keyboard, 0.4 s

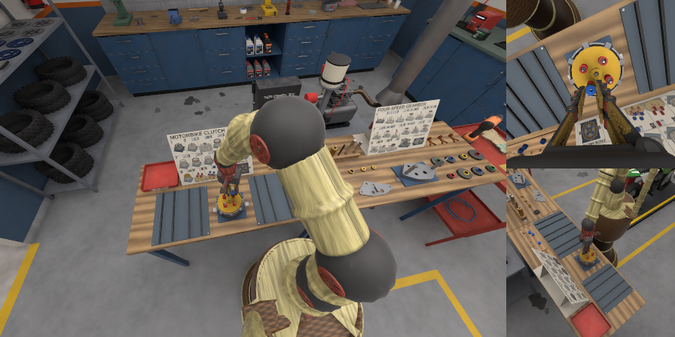R -98 805 406, 0 100 1, -99 0 14, 21. Base. Camera 926, 0 83 56, 100 0 0

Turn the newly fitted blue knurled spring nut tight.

> e48 x9
